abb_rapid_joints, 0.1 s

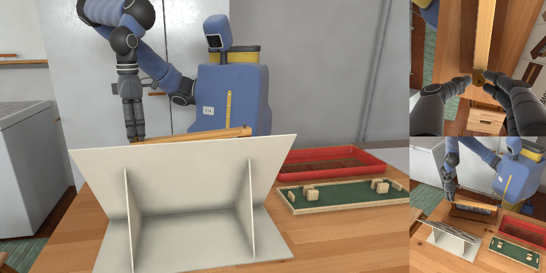R joints 137 23 -117 102 -76 40 122, 717 -77 1040, 0 0 -100, 75 66 0, 23, tips 0 -24 176, 15 21 178, -15 22 178. Torso joints 450. Base. Camera 1318 403 1283, -87 -36 -33, -37 93 -2
MoveAbsJ [137.1,22.9,-117.0,101.8,-75.8,40.2,122.4], vmax, fine, tool0;
g_MoveTo 23.2;
Set_thumb [0.0,-24.3,176.2];
Set_index [15.2,20.7,178.2];
Set_middle [-15.2,22.1,177.6];
Set_torso [449.8];
Set_base [0.0,0.0,0.0];

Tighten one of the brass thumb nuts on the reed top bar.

MoveAbsJ [138.6,22.2,-119.4,102.1,-73.2,41.2,99.5], vmax, fine, tool0;
g_MoveTo 29.9;
Set_thumb [0.0,-26.6,176.2];
Set_index [15.2,26.5,177.6];
Set_middle [-15.2,24.4,177.6];
Set_base [0.0,0.1,0.0];
